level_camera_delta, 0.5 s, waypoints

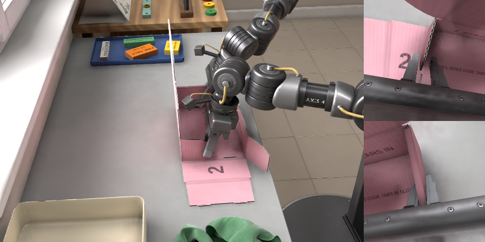R 35 751 1161, -52 85 -3, -6 0 100, 9. L 45 736 921, -25 97 -1, -4 0 100, 24. Base. Camera 775, -1 58 82, 100 3 0

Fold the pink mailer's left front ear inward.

R495512500500501503497 L550440486484557505488 B500500500
